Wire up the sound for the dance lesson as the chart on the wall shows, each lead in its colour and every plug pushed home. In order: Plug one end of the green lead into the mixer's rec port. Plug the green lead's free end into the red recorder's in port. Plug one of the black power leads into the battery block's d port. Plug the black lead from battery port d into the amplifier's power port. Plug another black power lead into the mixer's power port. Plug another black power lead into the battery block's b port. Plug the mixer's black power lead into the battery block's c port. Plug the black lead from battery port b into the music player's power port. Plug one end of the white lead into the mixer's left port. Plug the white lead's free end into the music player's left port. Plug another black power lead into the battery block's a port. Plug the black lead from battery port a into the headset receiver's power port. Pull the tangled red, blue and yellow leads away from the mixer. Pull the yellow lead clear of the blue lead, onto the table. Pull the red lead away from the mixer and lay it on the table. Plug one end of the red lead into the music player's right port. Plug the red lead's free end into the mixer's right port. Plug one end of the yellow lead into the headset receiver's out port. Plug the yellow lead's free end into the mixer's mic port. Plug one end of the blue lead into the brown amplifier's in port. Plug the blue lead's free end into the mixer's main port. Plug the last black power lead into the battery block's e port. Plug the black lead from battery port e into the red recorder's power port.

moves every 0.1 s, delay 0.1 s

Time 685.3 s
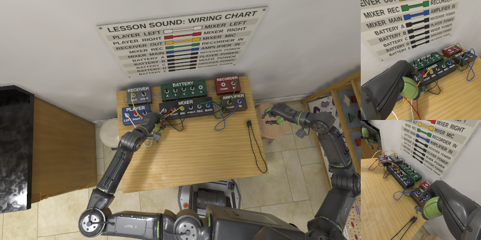C578 R601722298466593484442493581006t515532624i516562626m507544575r491540566l478539559e670710229 L476727293548588500499500400006t515468624i516438626m507457574r490460566l479461559e427684200

R512494495495494500500 L455484470500508504500e501506469
R510495496496495500500e500492503 L461486474500507504500e501505479
R509496496496496500500 L469489479499506503500
R508496497497497500500 L477491485499505502500
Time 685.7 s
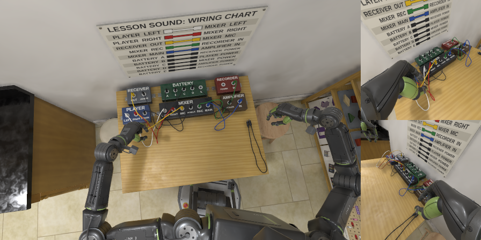C578 R606720296468591475435498576006t515532624i516562626m507544575r491540566l478539559e670707230 L457720281543590496488501401006t515468624i516438626m507457574r490460566l479461559e427687185

L488495492
hold
hold
R501499498
B500500501
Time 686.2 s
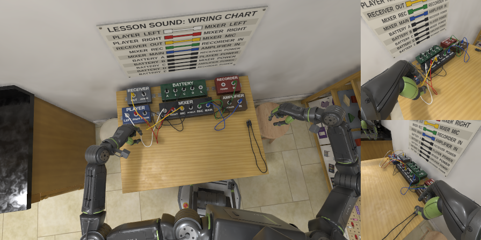C578 R607719295468591472434500575006t515532624i516562626m507544575r491540566l478539559e670706230 L453719278542591494485500401006t515468624i516438626m507457574r490460566l479461559e427687183

B505503511
B512508528
B518512542
L497502503 B519513544
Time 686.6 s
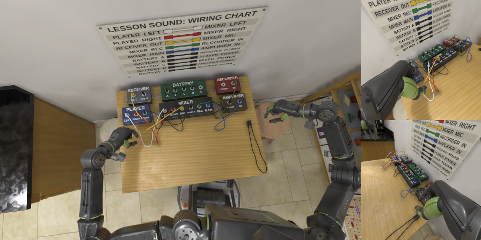C578 R600719300469591471430499571006t515532624i516562626m507544575r491540566l478539559e667706237 L446718274542591496491500400006t515468624i516438626m507457574r490460566l479461559e426687181

B515511536
B508506519
hold
hold
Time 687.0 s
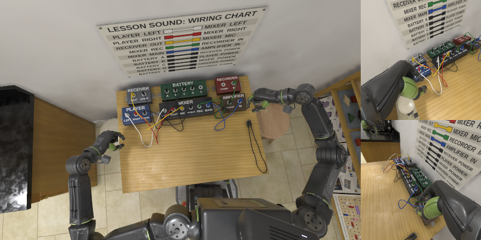C578 R584720311473591468424500565006t515532624i516562626m507544575r491540566l478539559e657706255 L433720272543590499499499400006t515468624i516438626m507457574r490460566l479461559e423687173

hold
hold
hold
hold
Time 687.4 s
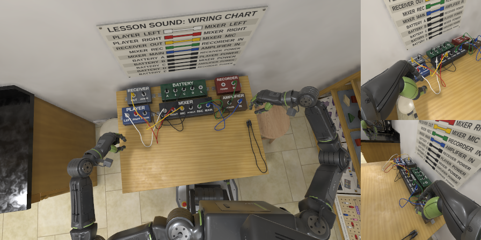C578 R586719310472591468424499565006t515532624i516562626m507544575r491540566l478539559e657706254 L435719271542591500499500400006t515468624i516438626m507457574r490460566l479461559e423687173

hold
hold
hold
L512500500500503503500
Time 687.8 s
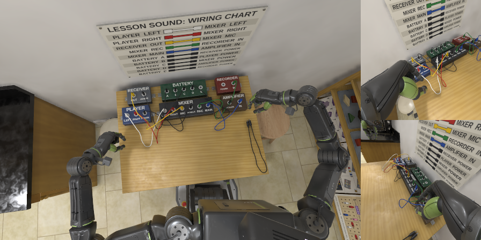C578 R585719310472591468424500565006t515532624i516562626m507544575r491540566l478539559e657706254 L435719271542591499499500400006t515468624i516438626m507457574r490460566l479461559e423687174

L523503503500506505500
L535505506501508507500
L544507507502510510500
L552508507503512512500
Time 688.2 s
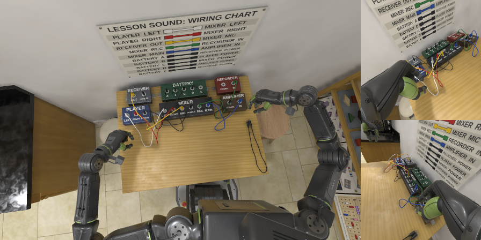C578 R585719310472591468424500565006t515532624i516562626m507544575r491540566l478539559e657706254 L445721273534594496490500401006t515468624i516438626m507457574r490460566l479461559e422686176

L557509507503514512500
L559510507504514512500
L559511507505514512500
L559511506506515512500
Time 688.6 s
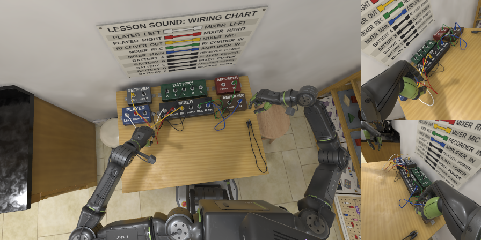C578 R585719310472591468424500565006t515532624i516562626m507544575r491540566l478539559e657706254 L469726277515599496470500405006t515468624i516438626m507457574r490460566l479461559e420683186

L559511506506515512500
L558511506507514512500
Re500500500 L558511507507514511500e513498566
L558512506508514510500e520498569
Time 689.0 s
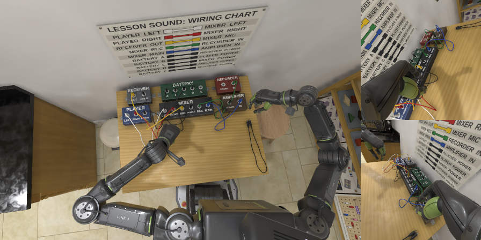C578 R585719310473591468424500565006t515532624i516562626m507544575r491540566l478539559e657706254 L494732281496600503449501414006t515468624i516438626m507457574r490460566l479461559e421683210

L557512506509514510500e529501570
L558513505509514510500
L558513506510514509500
L558513506511514508500
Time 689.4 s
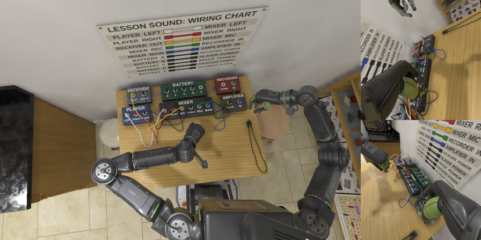C578 R586720310472591468424500565006t515532624i516562626m507544575r491540566l478539559e657706254 L519738285482597518432501427006t515468624i516438626m507457574r490460566l479461559e433684240

L556514505511514508500e552512549
L556515505511515508500e555511542
L556515505511515507500e557513534
L555516505512514506500e556513527
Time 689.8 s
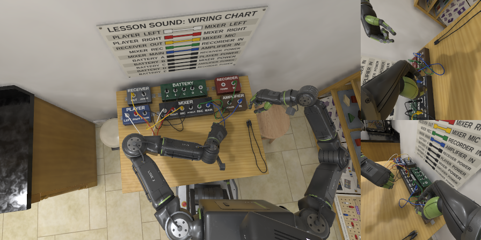C578 R586719310472591468424500565006t515532624i516562626m507544575r491540566l478539559e657705254 L543745289476590537418502443006t515468624i516438626m507457574r490460566l479461559e456689263

L555517504512514505500e555515520
L554518505512514505500e553516514
L553518505513514504500e551515509
L552520505513514503500e546515505
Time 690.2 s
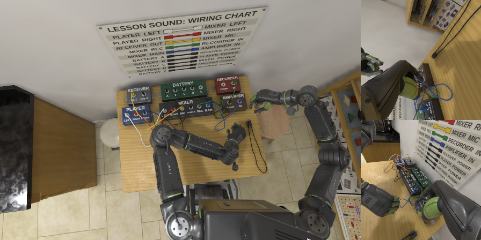C578 R586720310472591468424500565006t515532624i516562626m507544575r491540566l478539559e657705254 L568752292478579557408502462006t515468624i516438626m507457574r490460566l479461559e481695273

L550521505512514503500e543516501
L544521505511513502500e536515498
L536520504509511501500e529514496
L526518504507508500500e521515495
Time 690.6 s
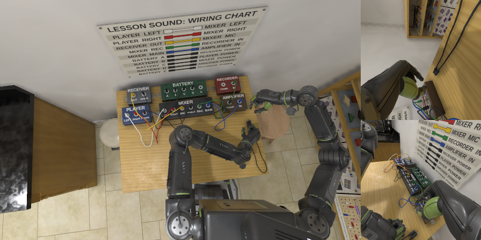C578 R586719310472591468424500565006t515532624i516562626m507544575r491540566l478539559e657706254 L590761296488567573402503481006t515468624i516438626m507457574r490460566l479461559e500701273

R498499499 L517516503505505500500e512520493
L509514502503503500500e504520493
L505511500502502500500e501516494
L501506500
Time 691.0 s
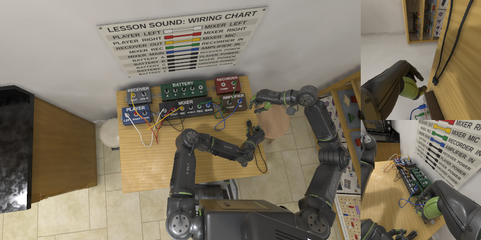C578 R586719310472591468424499565006t515532624i516562626m507544575r491540566l478539559e657705254 L597768297492562578401503488006t515468624i516438626m507457574r490460566l479461559e507709271

hold
hold
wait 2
L498499499
L497499499
